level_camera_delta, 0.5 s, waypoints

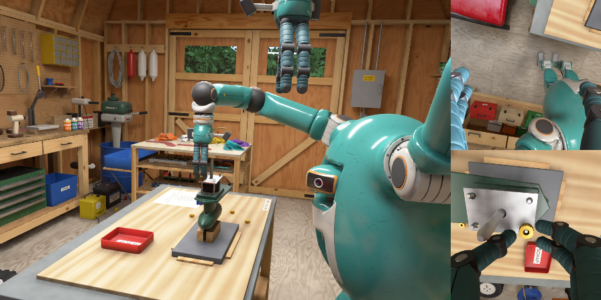R -59 239 957, 1 100 0, -9 0 -100, 23, tips 0 -20 146, 12 19 146, -12 20 147. L 99 -19 543, 0 100 0, 4 0 100, 126, tips 0 75 145, 12 -74 147, -12 -74 147. Base. Camera 485, 1 17 99, 100 -5 0

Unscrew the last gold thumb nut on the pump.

R501508502499500500492t500505500i500496501m500494500 L500500500
